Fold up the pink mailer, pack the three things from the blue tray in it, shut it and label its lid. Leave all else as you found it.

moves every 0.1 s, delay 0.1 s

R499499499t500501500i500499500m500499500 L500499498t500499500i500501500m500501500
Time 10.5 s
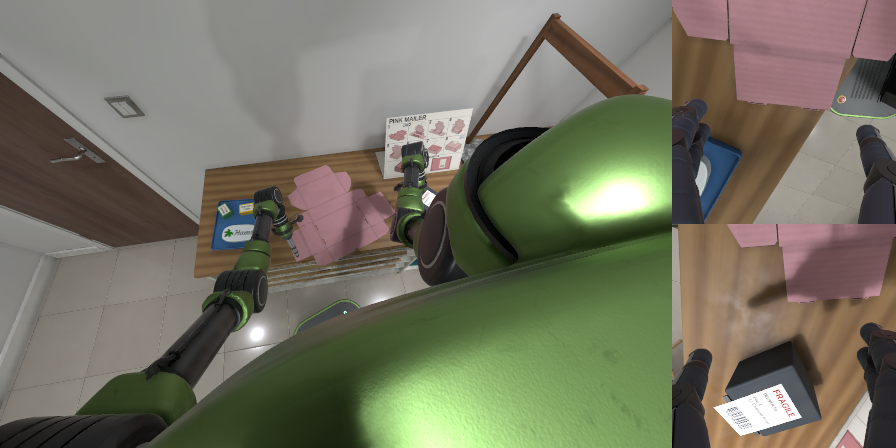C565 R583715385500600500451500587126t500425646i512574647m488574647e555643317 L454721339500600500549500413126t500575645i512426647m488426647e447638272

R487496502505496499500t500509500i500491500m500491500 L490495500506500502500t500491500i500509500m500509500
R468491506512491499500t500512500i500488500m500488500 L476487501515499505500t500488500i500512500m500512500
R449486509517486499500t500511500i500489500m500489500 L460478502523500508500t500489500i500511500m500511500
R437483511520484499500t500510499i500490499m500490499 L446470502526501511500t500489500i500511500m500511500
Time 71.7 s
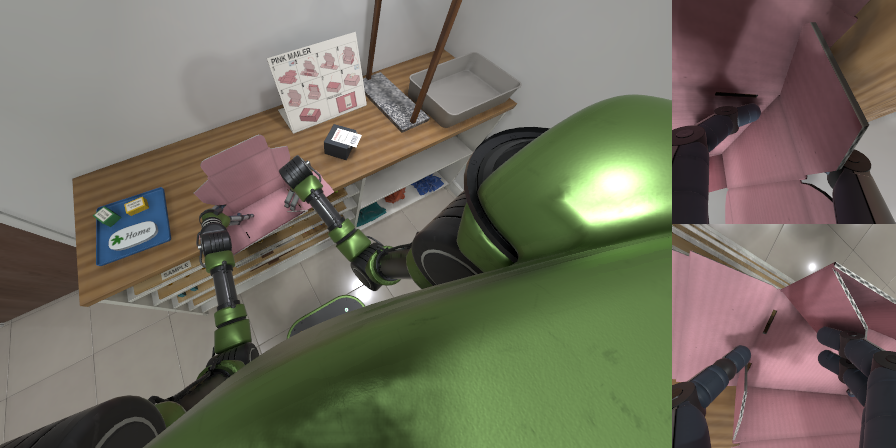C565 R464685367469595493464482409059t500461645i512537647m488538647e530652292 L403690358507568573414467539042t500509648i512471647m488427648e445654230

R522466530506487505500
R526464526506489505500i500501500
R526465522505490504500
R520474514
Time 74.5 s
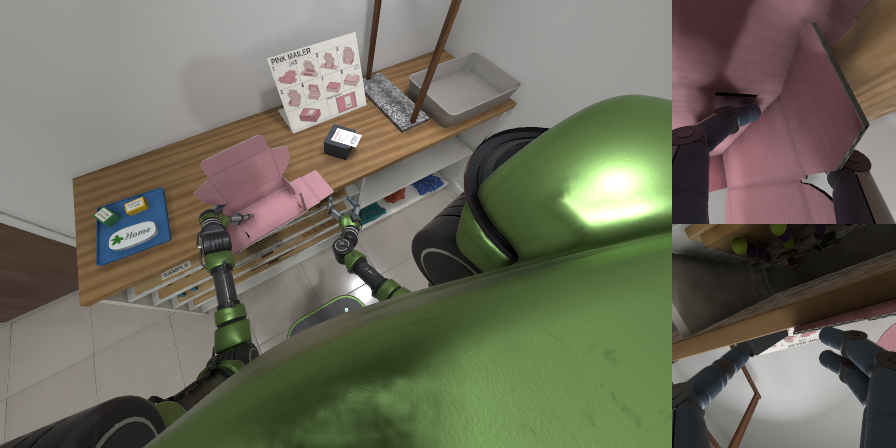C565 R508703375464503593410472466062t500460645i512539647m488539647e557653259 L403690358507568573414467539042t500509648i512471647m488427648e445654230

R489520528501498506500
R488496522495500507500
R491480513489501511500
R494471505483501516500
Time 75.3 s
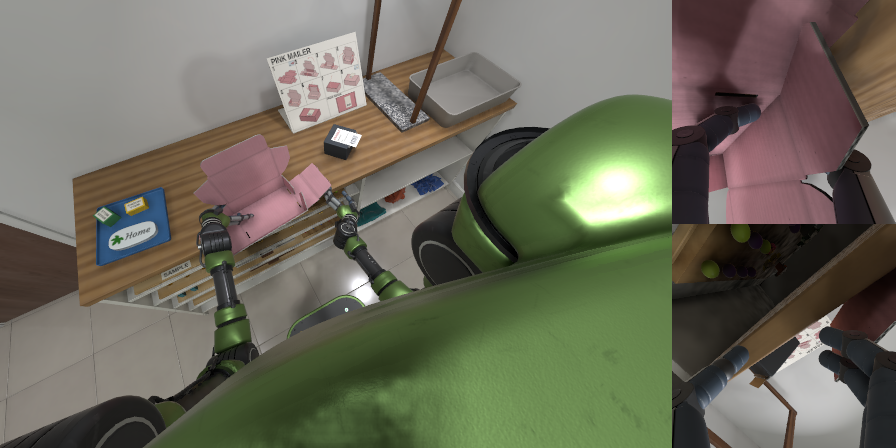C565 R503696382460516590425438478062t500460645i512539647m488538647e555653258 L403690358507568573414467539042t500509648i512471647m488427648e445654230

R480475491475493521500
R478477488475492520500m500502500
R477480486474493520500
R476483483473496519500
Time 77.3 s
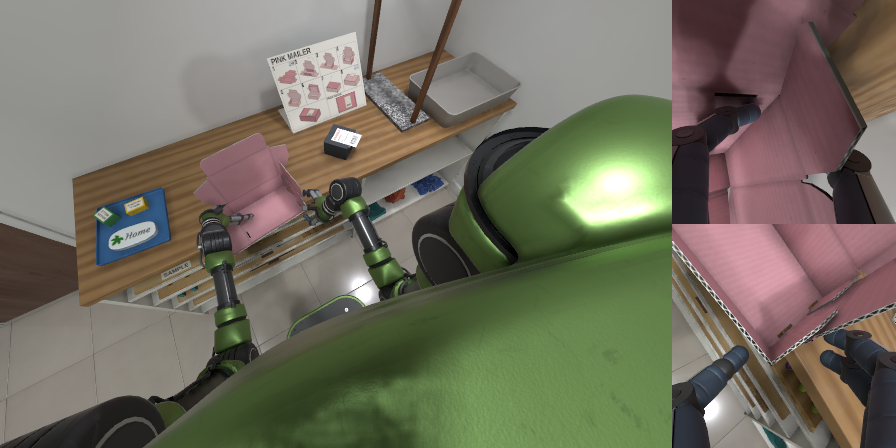C565 R475685359439563548505442581064t500460645i512542647m488540646e547655270 L403690358507568573414467539042t500509648i512471647m488428649e445654230

Ri500495500
R498499501501499499500i500495500
R495495504504499499500
R493491506507498498500i500495499
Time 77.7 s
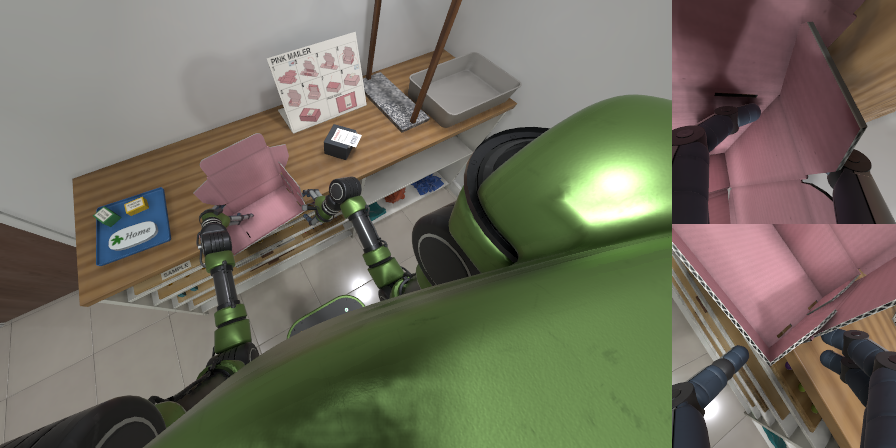C565 R475684359439563549504441581063t500460645i512539647m488540646e547655271 L403690358507568573414467539042t500509648i512471647m488428649e445654230

R492488507509497497500
R491487507509497497500
R491486507509497497500i500500499
R491486507509497497500i500501500
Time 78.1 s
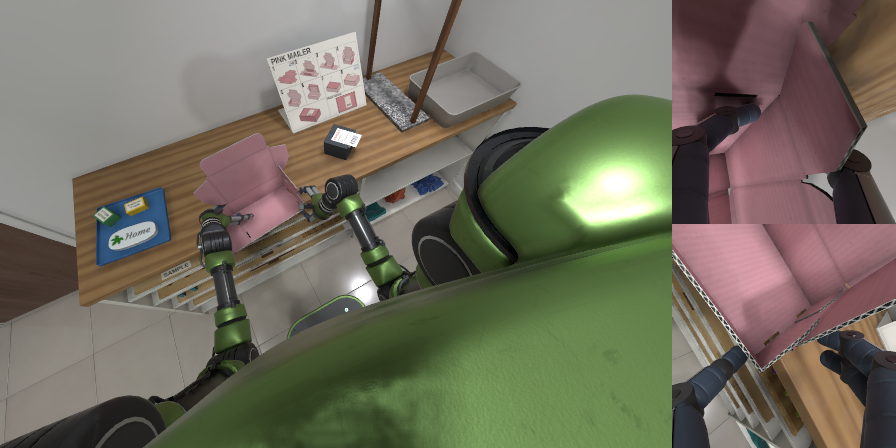C565 R472680362439559553500434575062t500458645i512536646m488540646e546655272 L403690358507568573414467539042t500509648i512471647m488428649e445654230

R491486507509497497500i500502500
R491489505510496495500t500502500i500502501
R491494503511494492500i500502501
R490498500512492489500
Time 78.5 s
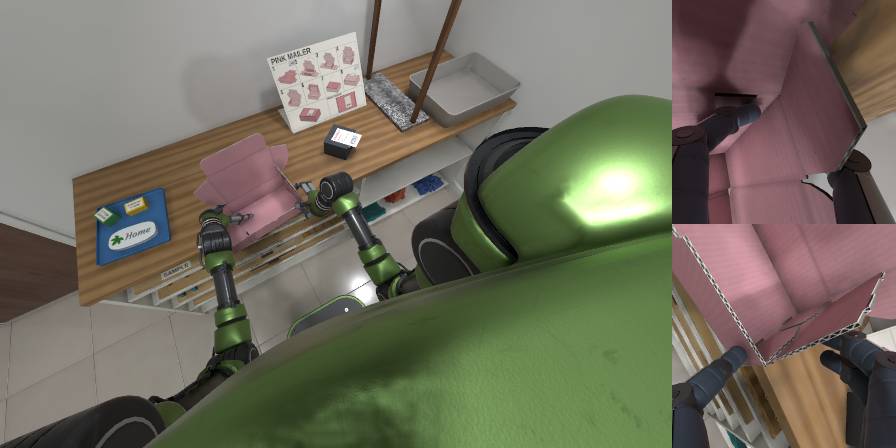C565 R470677364440557556495427568064t500458645i512538646m488540646e546655273 L403690358507568573414467539042t500509648i512471647m488428649e445654230

R490500498513491487500t500503500i500501500
R491500497511493488500i500501500
Rt500503501
Rt500503501
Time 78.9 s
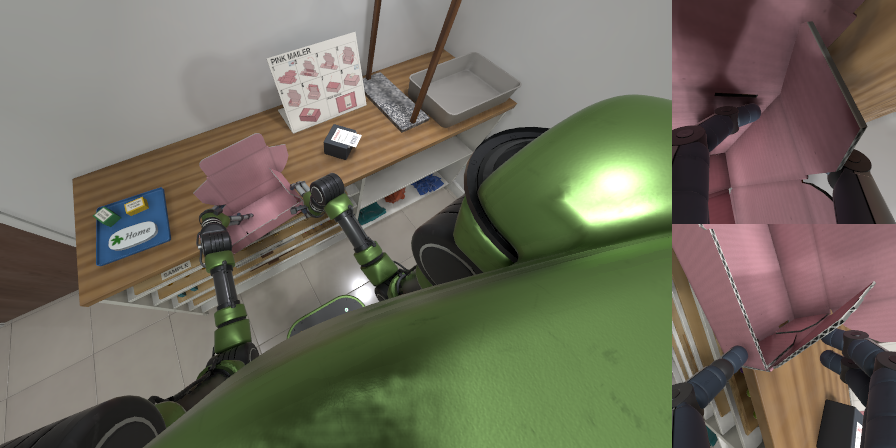C565 R468677363443558559478421557064t500459645i512540647m488540646e545655274 L402690358507568573414467539042t500509648i512471647m488428649e445654230

hold
R497501500501499500500
Ri500499500
Rt500502500
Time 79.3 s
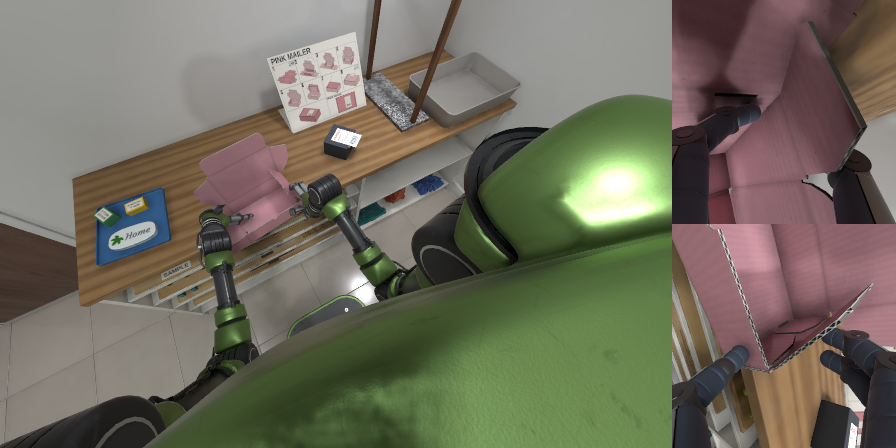C565 R467677363443557559477420556063t500460646i512540647m488540646e545655274 L402690358507568573414467539042t500509648i512471647m488428649e445654230

hold
R497501500500499499500i500498500
R495503500503495495500
R492506499506491490500
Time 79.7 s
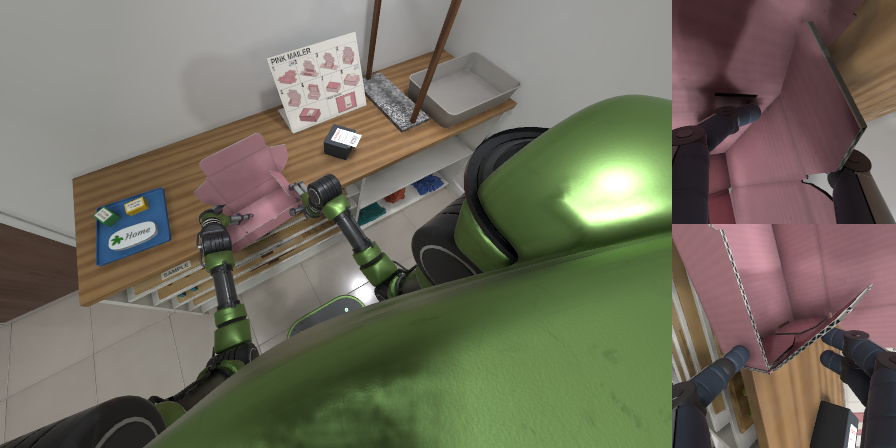C565 R467677363443558558476420555063t500460646i512540647m488540646e545655275 L402690358507568573414467539042t500509648i512471647m488428649e445654230

R490508499508488486500t500501499
R490510499508487484500
R492510500508486483500
R494511500507486483500t500499500i500498500
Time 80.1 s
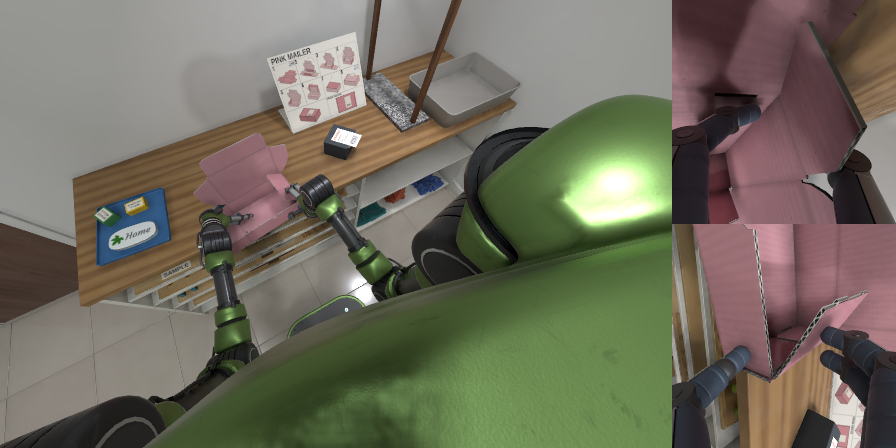C565 R465679363445562556456421544061t500461645i512540647m488540646e542655277 L402690358507567573414467538042t500509648i512471647m488428649e445654230

R498511500507486483500
R502511499507486482500t500499501
R507509498509484482500t500499501
R511505497511482481500t500499501
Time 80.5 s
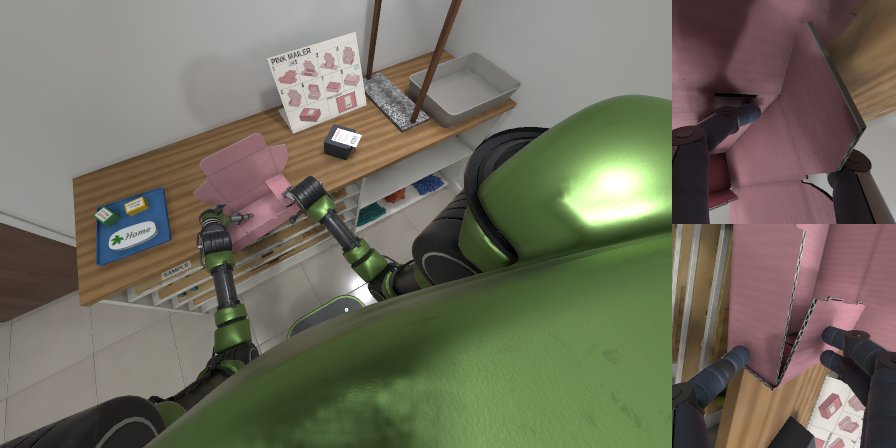C565 R465682362449568553436429529064t500460645i512542647m488540646e541654279 L403690358507568573414467539042t500509648i512471647m488428649e445654230

R510502499513479481500i500495500
R507499503513478482500i500493500
R502498508513476483500i500492500
R498498511513476484500
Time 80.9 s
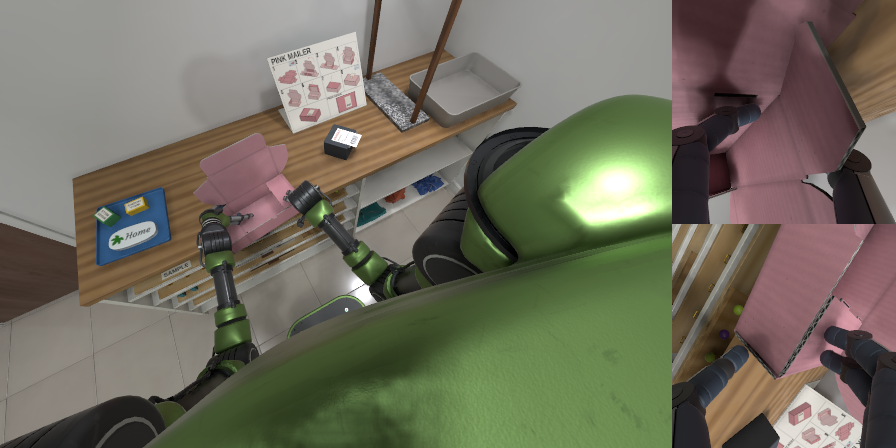C565 R467682363449570551420441501065t500459646i512542647m488540646e542655278 L403690358507568573414467539042t500509648i512471647m488428649e445654230

R495498512514475485500i500492499
R493498512514475486500i500492499
R491498513515475487500
R489498513516475489500
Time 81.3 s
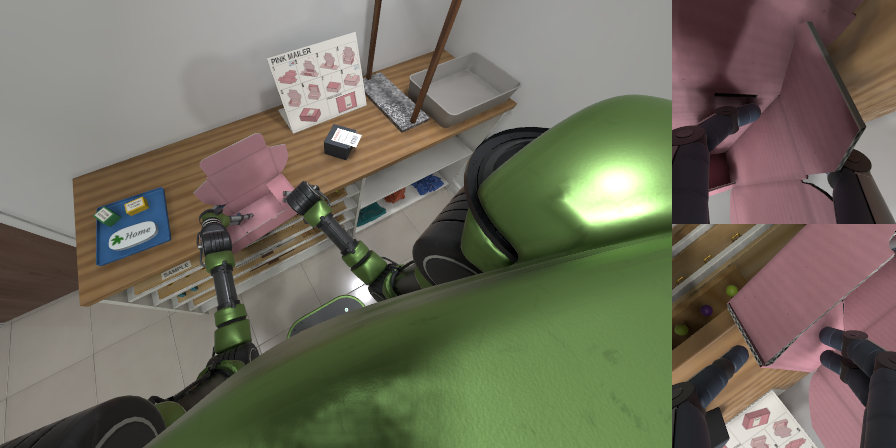C565 R465681367446570547416456470062t500459646i512538646m488540646e541655278 L403690358507567573414467539042t500509648i512471647m488428649e445654230

R487498513516475490500
R487498512516476490500i500497500
R491499509512483493500i500498500
Ri500499501
